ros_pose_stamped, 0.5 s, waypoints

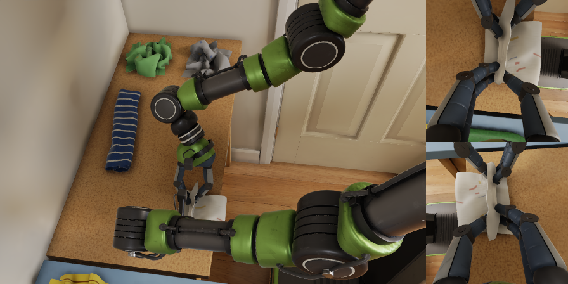R 490 5 800, 6 61 -79, 100 0 7, 0, tips 0 -8 146, 12 5 147, -12 7 148. L 490 87 801, 6 -43 -90, -100 0 -7, 0, tips 0 7 147, 12 -4 147, -12 -5 148. Base. Camera 348 450 1697, 10 -56 -82, -99 -14 -3
right_pose: {position: {x: 0.4897, y: 0.0047, z: 0.8004}, orientation: {x: -0.664, y: -0.675, z: -0.249, w: 0.204}}
right_gripper: {position: 0.0000}
right_thumb: {thumb_x: 0.0000, thumb_y: -0.0078, thumb_z: 0.1461}
right_index: {index_x: 0.0115, index_y: 0.0049, index_z: 0.1472}
right_middle: {middle_x: -0.0115, middle_y: 0.0065, middle_z: 0.1480}
left_pose: {position: {x: 0.4903, y: 0.0870, z: 0.8007}, orientation: {x: 0.684, y: -0.694, z: 0.179, w: 0.131}}
left_gripper: {position: 0.0000}
left_thumb: {thumb_x: 0.0000, thumb_y: 0.0072, thumb_z: 0.1467}
left_index: {index_x: 0.0115, index_y: -0.0040, index_z: 0.1469}
left_middle: {middle_x: -0.0115, middle_y: -0.0054, middle_z: 0.1482}
base: {forward: 0.0000, left: 0.0000, turn_left: 0.000}

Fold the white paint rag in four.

right_pose: {position: {x: 0.4945, y: 0.0051, z: 0.8001}, orientation: {x: -0.659, y: -0.681, z: -0.261, w: 0.186}}
right_gripper: {position: 0.0251}
right_thumb: {thumb_x: 0.0000, thumb_y: -0.0254, thumb_z: 0.1453}
right_index: {index_x: 0.0115, index_y: 0.0247, index_z: 0.1465}
right_middle: {middle_x: -0.0115, middle_y: 0.0246, middle_z: 0.1461}
left_pose: {position: {x: 0.4953, y: 0.0863, z: 0.8006}, orientation: {x: 0.680, y: -0.697, z: 0.195, w: 0.116}}
left_gripper: {position: 0.0241}
left_thumb: {thumb_x: 0.0000, thumb_y: 0.0257, thumb_z: 0.1449}
left_index: {index_x: 0.0115, index_y: -0.0226, index_z: 0.1462}
left_middle: {middle_x: -0.0115, middle_y: -0.0241, middle_z: 0.1464}
base: {forward: 0.0003, left: -0.0002, turn_left: 0.000}
